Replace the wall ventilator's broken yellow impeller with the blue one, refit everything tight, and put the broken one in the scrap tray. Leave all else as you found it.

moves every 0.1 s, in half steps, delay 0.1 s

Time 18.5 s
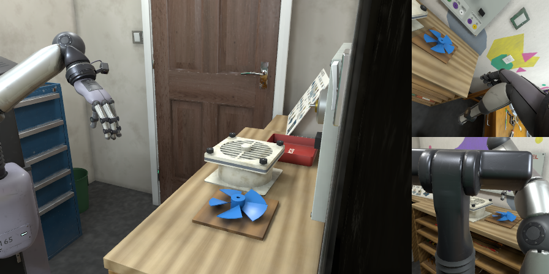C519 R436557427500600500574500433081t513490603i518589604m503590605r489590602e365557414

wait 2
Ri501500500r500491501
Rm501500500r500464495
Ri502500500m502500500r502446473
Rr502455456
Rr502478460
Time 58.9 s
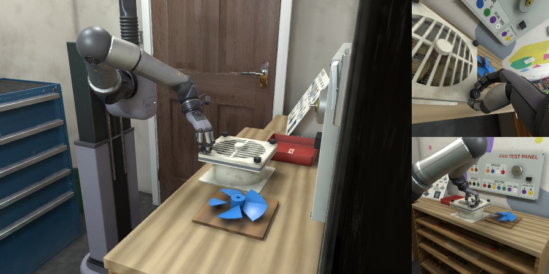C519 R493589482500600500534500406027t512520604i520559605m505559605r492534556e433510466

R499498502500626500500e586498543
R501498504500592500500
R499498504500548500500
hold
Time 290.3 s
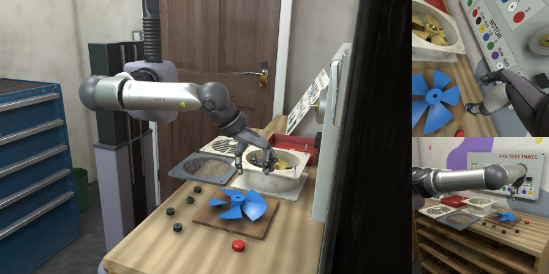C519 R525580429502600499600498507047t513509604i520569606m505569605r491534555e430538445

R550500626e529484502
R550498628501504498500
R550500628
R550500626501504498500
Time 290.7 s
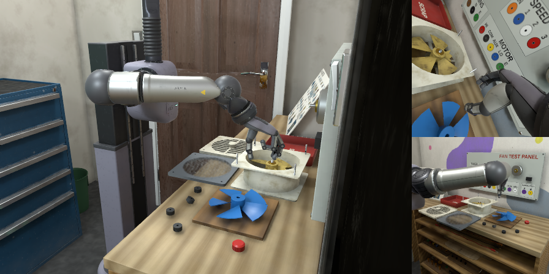C519 R534580451503600499600498505047t513509604i520569606m505569605r491534555e437534446

R552500627501504498500
R550504626501504498500e575466521
R546508619502504499500e575474523
R531516583
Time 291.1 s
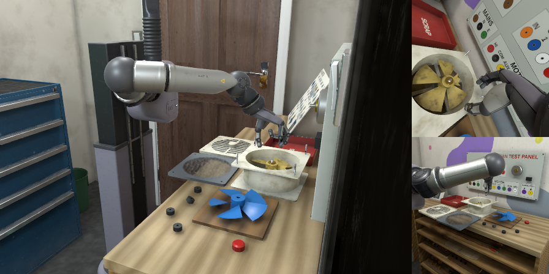C519 R543581474503600499600497503047t513509604i520569606m505569605r491534555e450528450

R515518542
R503518511501500498500
R499514502
hold
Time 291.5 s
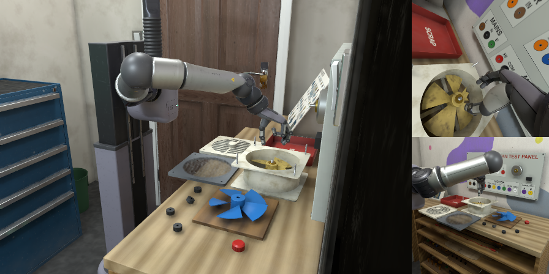C519 R546584481504600500600496502047t513509604i520569606m505569605r491534555e454528451

hold
hold
hold
R500518500500502500500
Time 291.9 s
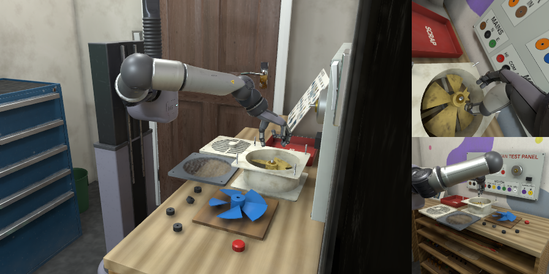C519 R546585481504600500600496502047t513509604i520569606m505569605r491534555e454528451

R500538500
R499552502500504500500
R499556502
R499554502500504500500
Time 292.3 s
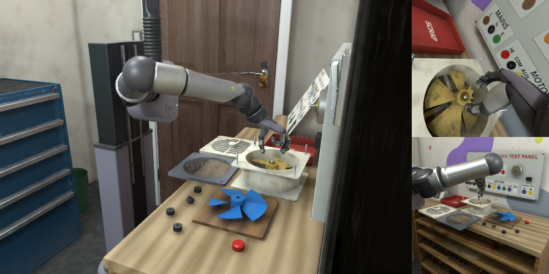C519 R546593481504600500600496500047t513509604i520569606m505569605r491534555e455530450

R499554502
R499538502
R499524502
hold
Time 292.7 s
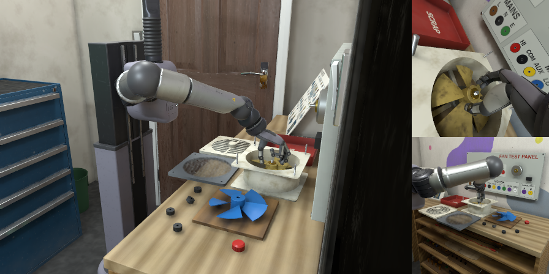C519 R546601481504600500600496499047t513509604i520569606m505569605r491534555e457532450

hold
hold
R501498502500502500500t500505500i500496500m500496500
Rt500507500i500492500m500492500
Ri500497500m500498500
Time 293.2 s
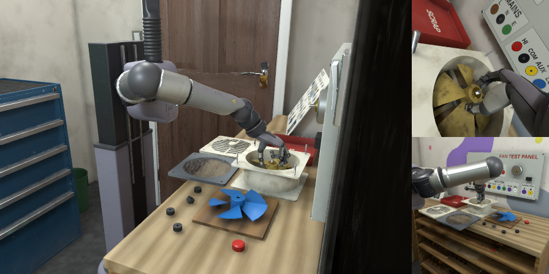C519 R546601481504600500600496498040t513513604i520566606m505566605r491534555e458533450

Rt500502500i500497500m500498500
Rt500504500i500495500m500495500
Rm500495500
Rt500504500i500498500m500495500
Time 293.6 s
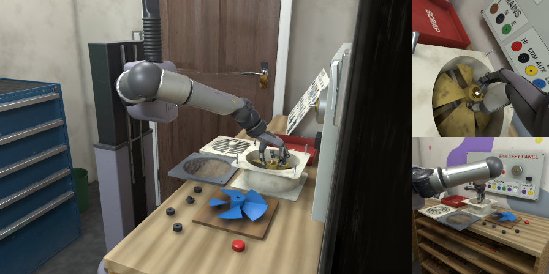C519 R546601481504600500600496498034t513515605i520561606m505561605r491534555e458533450

R499498502t500507499i500497499m500499499
R499496502t501515497i499493498m500495498r500500498
R499494502t502521494i499490497m500492497
R499488502t502520495r500500497
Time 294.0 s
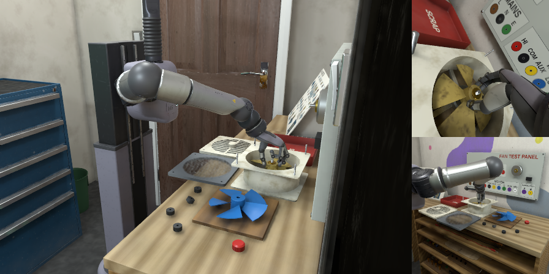C519 R546601481504600500600496498031t513517604i520560605m505561605r491534554e458532450

R499482502t502520495i499489498m500490497
R499470502r500500498
R499460502r500500498
R499448502e487484501
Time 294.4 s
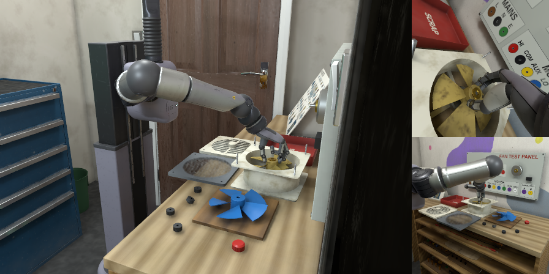C519 R546596481504600500600496498031t513517604i521560606m506561605r491534551e457531450

R499440504r500501498e487486501
R501434504
R499432502r500501498
R501432502
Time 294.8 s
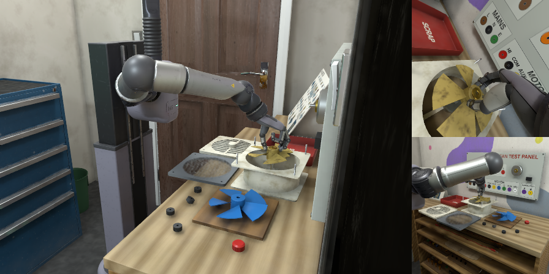C519 R546585481504600500600496498031t513517604i521560606m506561605r491535549e454527451

R499440502
R499454504r500501498
R499468504
hold
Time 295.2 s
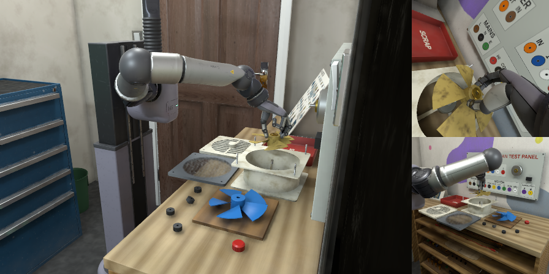C519 R546577481504600500600496498031t513517604i521560606m506561605r491536547e453524452

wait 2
R499498502
hold
R504498509
R519496543
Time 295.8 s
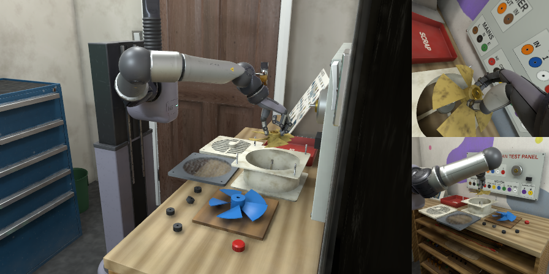C519 R546576481504600500600496498031t513517604i521560606m506561605r491536547e453524452

R538492581e562480532
R552492612e584474548
R557494624e593474561
R558498628e595478570
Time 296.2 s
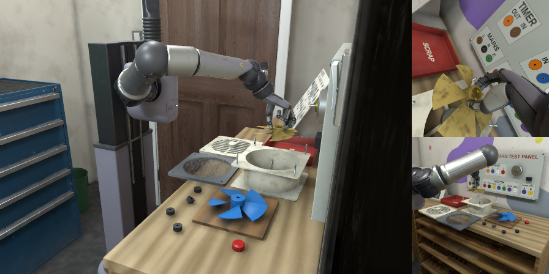C519 R555575498504600500600496498031t513517604i521560606m506561605r491536547e466519459

R558498628e593484578
R558500626e589492585
R557506624e583498590
R551520616t503520494i498489497e575510587
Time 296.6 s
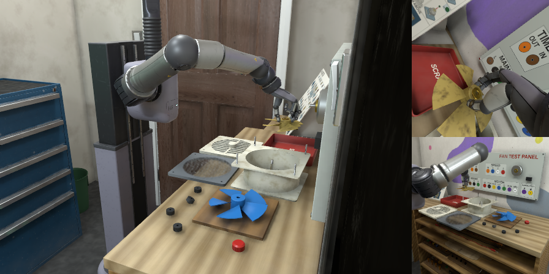C519 R565576520503600500600497498031t513517604i521560606m506561605r491536547e483517474

R546538604e568520583
R538566587e561534573
R532582571e553544563
R519572545
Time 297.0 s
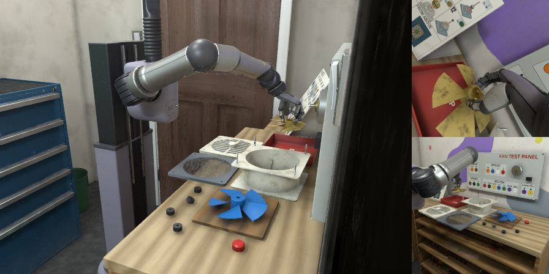C519 R573586537503600500600497498031t514517604i520560605m506561605r491536547e494523488

R507548521
R501524504
R498510499
R498504499
